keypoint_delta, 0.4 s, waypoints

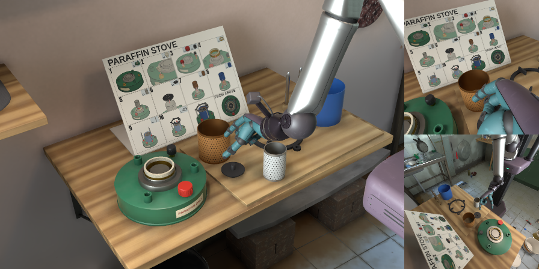R 36 718 1028, -71 70 4, 7 1 100, 54, tips 16 0 124, 15 94 126, 6 43 74, -10 40 66, -21 39 60. Base. Camera 868, -2 56 83, 100 4 0

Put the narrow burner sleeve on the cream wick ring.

R676479500488499536522499539t500500500i500500500m500500501r500501500l500500500 B500500500
